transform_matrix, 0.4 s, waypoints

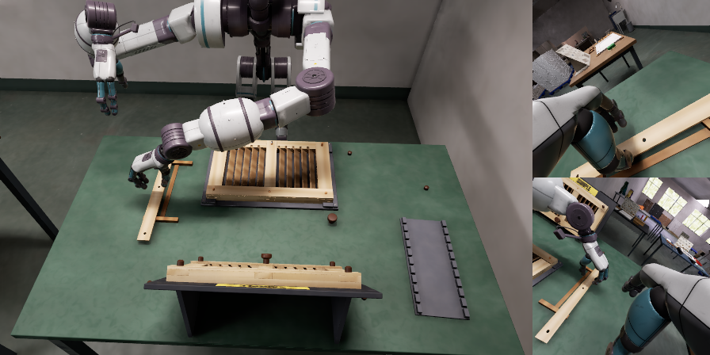R 501 -461 278, 0 0 -100, 100 0 0, 119, tips 21 -14 152, 30 130 154, 6 130 155. L 704 -338 77, 0 -3 -100, -2 100 -3, 44, tips 21 -26 153, 34 -90 155, 9 -90 154. Base. Camera 1493 81 1055, -64 -3 -76, -4 100 0
right matrix: 0.001 1.000 0.001 0.501 1.000 -0.001 -0.004 -0.461 -0.004 0.001 -1.000 0.278; gripper: 0.119; thumb: 0.021 -0.014 0.152; index: 0.030 0.130 0.154; middle: 0.006 0.130 0.155
left matrix: -1.000 -0.018 0.000 0.704 -0.018 0.999 -0.027 -0.338 0.001 -0.027 -1.000 0.077; gripper: 0.044; thumb: 0.021 -0.026 0.153; index: 0.034 -0.090 0.155; middle: 0.009 -0.090 0.154
base: 0.000 0.000 0.000

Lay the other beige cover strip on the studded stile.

right matrix: 0.001 1.000 0.002 0.502 1.000 -0.001 -0.004 -0.459 -0.004 0.002 -1.000 0.279; thumb: 0.021 -0.013 0.152
left matrix: -1.000 0.006 -0.001 0.705 0.006 0.999 -0.034 -0.340 0.000 -0.034 -0.999 0.020; thumb: 0.021 -0.025 0.153
